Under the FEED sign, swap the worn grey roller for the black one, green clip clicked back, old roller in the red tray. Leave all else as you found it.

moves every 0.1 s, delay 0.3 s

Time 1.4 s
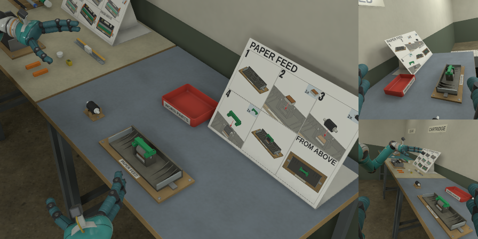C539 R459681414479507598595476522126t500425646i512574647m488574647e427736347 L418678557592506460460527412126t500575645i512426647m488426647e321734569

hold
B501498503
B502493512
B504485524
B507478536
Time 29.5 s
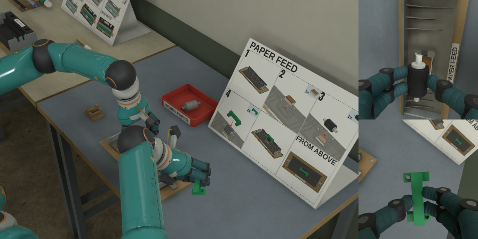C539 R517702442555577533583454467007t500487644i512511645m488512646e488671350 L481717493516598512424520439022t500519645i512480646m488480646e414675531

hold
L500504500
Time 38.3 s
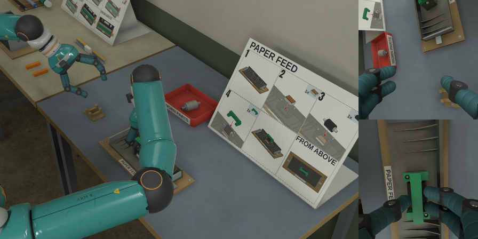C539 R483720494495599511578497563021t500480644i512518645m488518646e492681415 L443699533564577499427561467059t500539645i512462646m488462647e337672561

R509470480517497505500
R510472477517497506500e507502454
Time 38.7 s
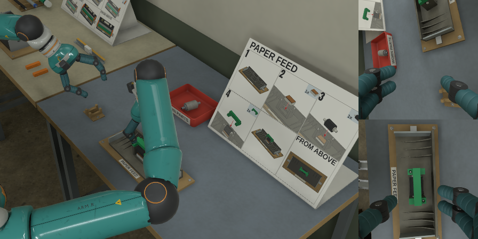C539 R484707490490596528576490564054t500463645i512534646m488535647e495679404 L443699533564576499428561467059t500539645i512462646m488462647e337671561

R508480482513498504500
R506484487510498503500
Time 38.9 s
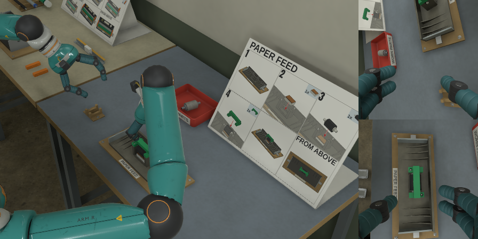C539 R486702487486592537576486564054t500463645i512535646m488535647e497680394 L443699533564576499427561467059t500539645i512462646m488462647e337671561

R503490491507499503500
R502495496
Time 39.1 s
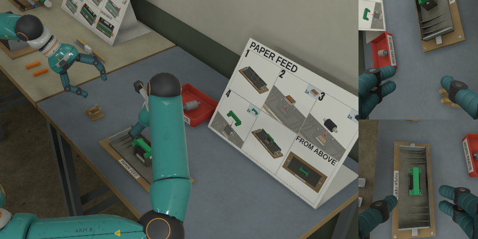C539 R488695481481585550575480563055t500463645i512535646m488535647e498681386 L443699533564576499428561467059t500539645i512462646m488462647e337670561

R501498499
hold
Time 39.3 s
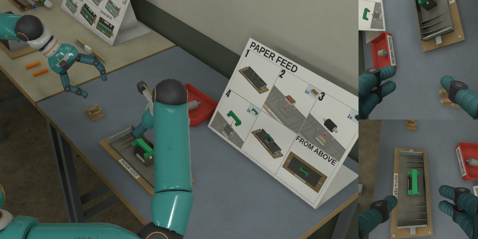C539 R489692479479581555575477562055t500463645i512535646m488535647e497682380 L443699533564576499427561467059t500539645i512462646m488462647e337670561

hold
hold
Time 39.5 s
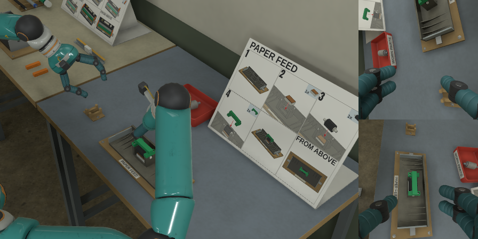C539 R489690477477578559575476562055t500463645i512535646m488535647e497683378 L443699533564576499428561467059t500539645i512462646m488462647e337670561

hold
hold
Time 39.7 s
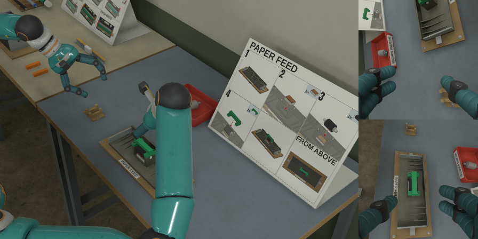C539 R489690477477578558575476562055t500463645i512535646m488535647e497682378 L443699533564576499428561467059t500539645i512462646m488462647e337670561

hold
hold
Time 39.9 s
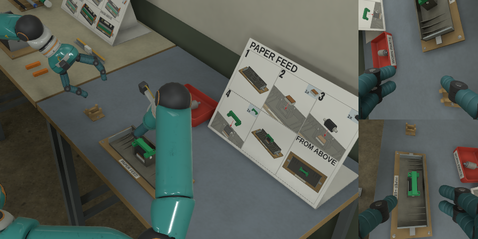C539 R489690477477578558575476562055t500463645i512535646m488535647e497682378 L443699533564576499427561467059t500539645i512462646m488462647e337670561

hold
hold
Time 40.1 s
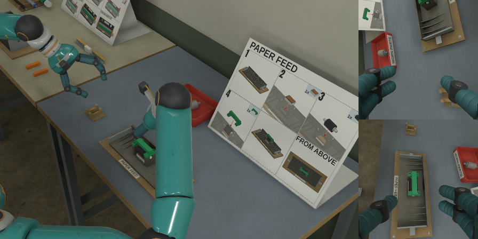C539 R489690477477578558575476562055t500463645i512535646m488535647e497682378 L443699533564576499427561467059t500539645i512462646m488462647e337670561

hold
hold
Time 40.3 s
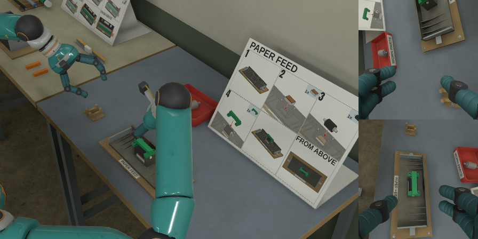C539 R489690477477578558575476562055t500463645i512535646m488535647e497682378 L443699533564576499427561467059t500539645i512462646m488462647e337670561

done
